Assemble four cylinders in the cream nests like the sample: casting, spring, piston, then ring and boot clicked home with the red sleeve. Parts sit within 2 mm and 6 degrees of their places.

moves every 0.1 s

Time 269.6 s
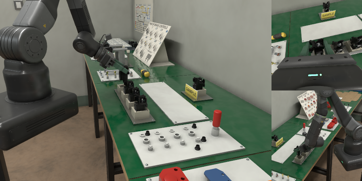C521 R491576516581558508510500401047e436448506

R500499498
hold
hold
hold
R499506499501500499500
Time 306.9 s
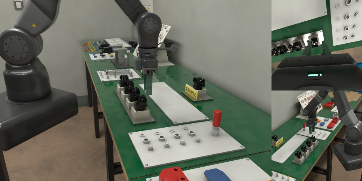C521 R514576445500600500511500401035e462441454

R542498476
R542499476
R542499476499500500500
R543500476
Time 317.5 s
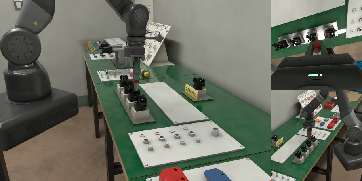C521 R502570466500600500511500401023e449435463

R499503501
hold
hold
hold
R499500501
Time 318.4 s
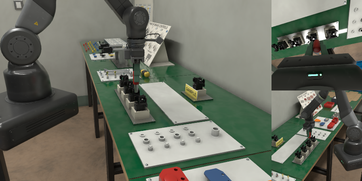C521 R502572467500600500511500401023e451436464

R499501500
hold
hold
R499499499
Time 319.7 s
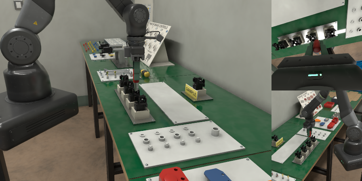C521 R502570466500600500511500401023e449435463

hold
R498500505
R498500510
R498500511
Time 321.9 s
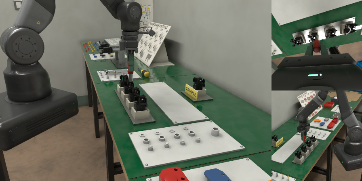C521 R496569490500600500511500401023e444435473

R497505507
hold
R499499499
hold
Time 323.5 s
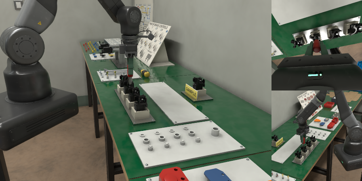C521 R495572492500600500511500401023e446437475

R499504500
R499505500
hold
hold
R499498500
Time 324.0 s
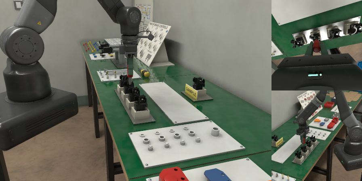C521 R495573492500600500511500401023e446437476

R498491503
R494487517
R490488532
R487492542
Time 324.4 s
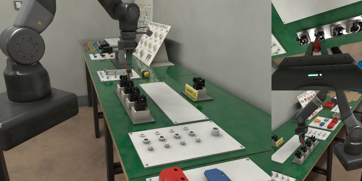C521 R493569499500600500511500401023e442436477

R487497544
R490503532500500500500
R494507517
R497505506
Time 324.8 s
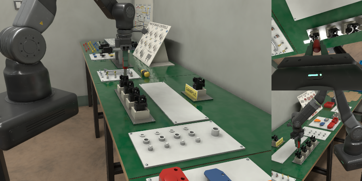C521 R489570513500600500510500401023e441438484

hold
hold
hold
hold
R500502500
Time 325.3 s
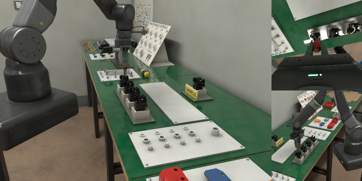C521 R489570514500600500511500401023e441438484

R500504500
R499504499
R499503499
R499503499
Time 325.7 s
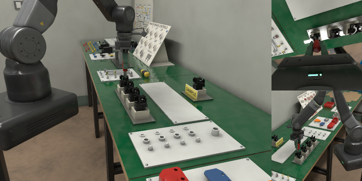C521 R489572514500600500511500401023e442439486

R499502500
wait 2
R499501499
hold
R499503499
R499505499
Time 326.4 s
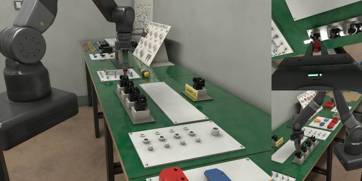C521 R489573514500600500511500401023e442439486

hold
hold
R500498500
R501491498
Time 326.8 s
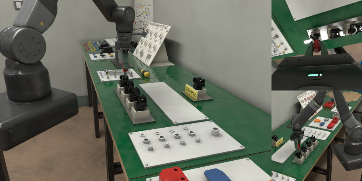C521 R490572514500600500511500401023e442439486

R510486486
R520486474499500499500
R527491465
R530497461498500500500
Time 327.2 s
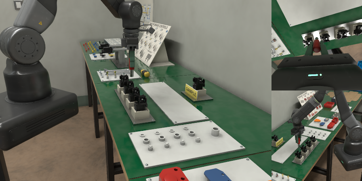C521 R499567502500600499511499401023e444437479

R532500459498500500500
R532502459498500499500
R531504459498500499500
R530506460498500499500
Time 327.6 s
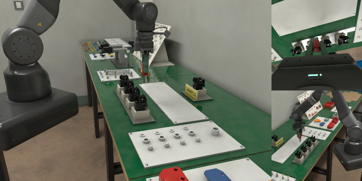C521 R513569484500600497511497401023e453439473

R531507460498500499500
R531507460497500499500
R531506460
R531506460498500500500
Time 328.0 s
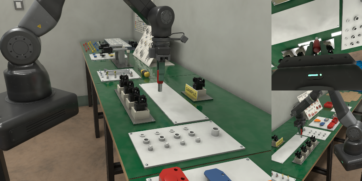C521 R527572466501600494510494401023e464444467

R530506460498500500500
R530506460498500499500
R530506461498500499500
R530507461498500499500
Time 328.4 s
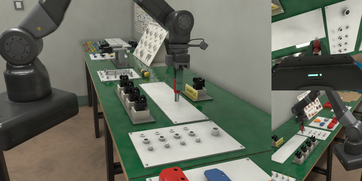C521 R541576448501600491511491401023e474450459

R531507460498500499500
R531506460498500499500
R530506460498500499500
R530506461498500499500
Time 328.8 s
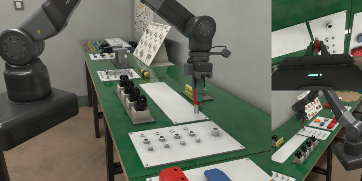C521 R555579430501599489510489401023e484458451

R529505462498500500500
R527505466498500500500
R518508476
R509509487499500499500
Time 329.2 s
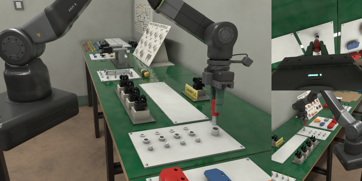C521 R565583417501599487510487401023e492468444

R503505496
hold
hold
hold
R499500499
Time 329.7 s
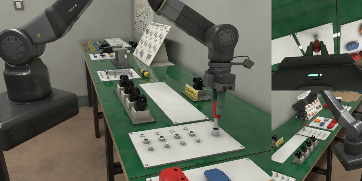C521 R565583417502599486510486402023e493469443

R499501499
R499502499
R498503500
R498502500503500500500
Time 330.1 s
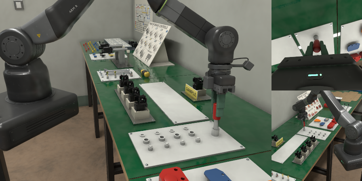C521 R565585417502599487510487401023e494470443

R499501499506500500500
R500500497509500501500
R500500496510500501500
R500503497507500501500
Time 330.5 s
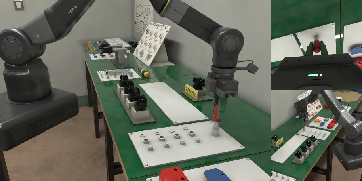C521 R565586415500600500510500401023e494471439

R499505499
R499504500
hold
hold
hold
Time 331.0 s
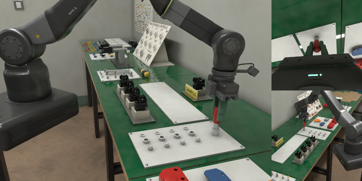C521 R566587415500600500510500401023e495472438

R499504500
R499508500
R499507500
R499503500500500499511
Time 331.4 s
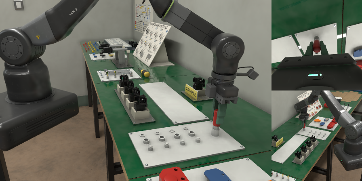C521 R566590415500600500510500401023e496474438

hold
hold
hold
hold
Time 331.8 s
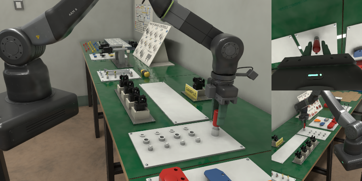C521 R566590415500600500510500401034e496474438

hold
R498498500
R498493500
R499486500
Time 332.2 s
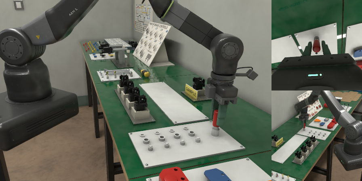C521 R565590415501600500510500401034e496473438

R499477500
R498470500500500500540
R490465500500500500540
R481462500500500500540
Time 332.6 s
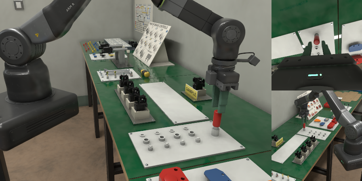C521 R564578415501600500510500401034e490466438

R474461500500500500540
R472463500500500501540
R473467500500500501537
R476471500
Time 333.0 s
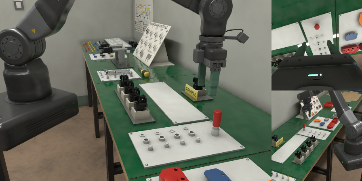C521 R553562415500600500510500401074e478453439

R482478500
R488485500
R494493501
hold
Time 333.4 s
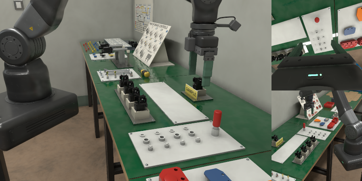C521 R547555415500600500510500401100e472447439

hold
hold
hold
hold
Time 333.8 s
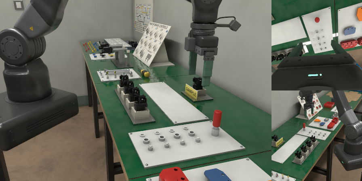C521 R547555415500600500510500401100e472447439

hold
hold
hold
hold
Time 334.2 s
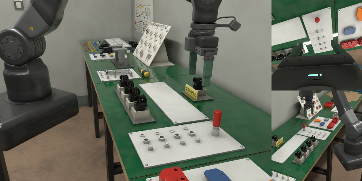C521 R547555415500600500510500401100e472448439

done
